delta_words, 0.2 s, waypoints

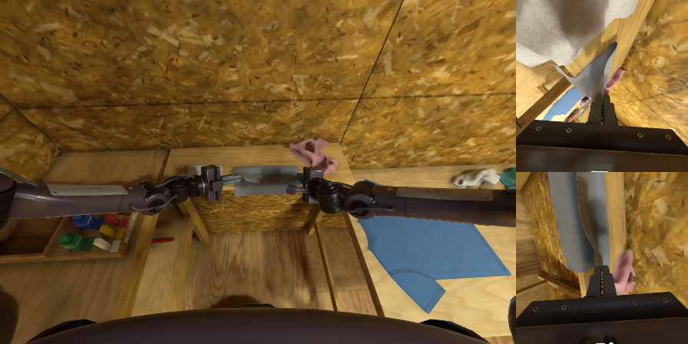R 154 581 434, -18 60 78, -2 -79 61, 2. L -76 579 428, 80 37 48, -1 -79 62, 2. Base. Head 0 52. Camera 1636, 0 79 62, 100 0 0

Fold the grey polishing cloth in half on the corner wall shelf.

R up 21 away 17 tipnear 3 ccw 1 close 2 L up 22 away 13 tipnear 3 ccw 1 close 1 B500500500 E500500
